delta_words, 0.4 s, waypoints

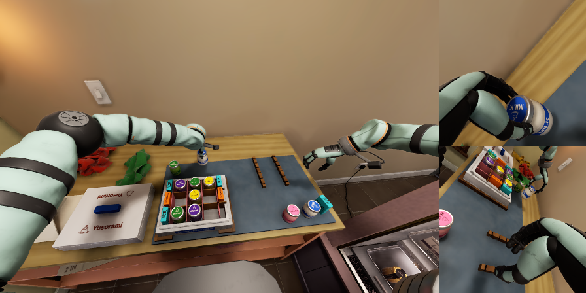R 362 443 350, 0 100 0, -95 0 32, 31, tips 13 18 104, 18 61 105, 4 61 105. L -82 494 479, -1 100 0, 6 0 -100, 42, tips 13 -12 105, 18 -67 106, 4 -67 105. Base. Camera 646, 0 69 72, 100 0 0

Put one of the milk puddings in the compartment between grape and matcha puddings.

R left 1 tipaway 0 open 1t500500500i500500500m500500500 L left 17 up 36 near 40 cw 28 close 15t502477495i499516497m500509498 B500500500
